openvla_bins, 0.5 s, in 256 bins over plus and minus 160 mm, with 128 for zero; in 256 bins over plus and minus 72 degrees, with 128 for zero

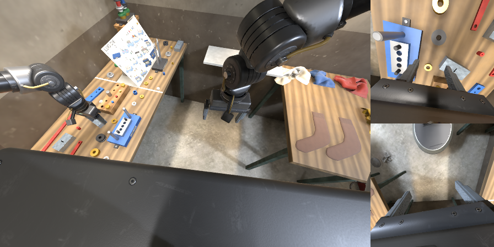R 133 -22 473, 0 48 88, -99 -10 6, 110. L -470 -15 681, 0 48 88, -96 -24 13, 64. Base. Camera 702, 0 -48 -88

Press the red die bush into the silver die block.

128 128 128 128 128 128 255 36 125 125 128 128 128 148 128 128 128
